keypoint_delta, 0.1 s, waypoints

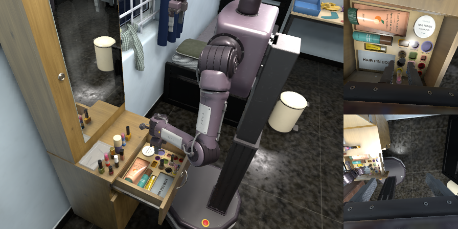R 60 488 1174, 0 100 0, 41 0 91, 110. L 8 996 794, 0 100 0, 34 0 94, 28. Base. Camera 1730, 6 68 73, 100 -8 0

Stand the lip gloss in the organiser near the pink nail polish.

R500500500 L435459479498500502504500500 B500501500
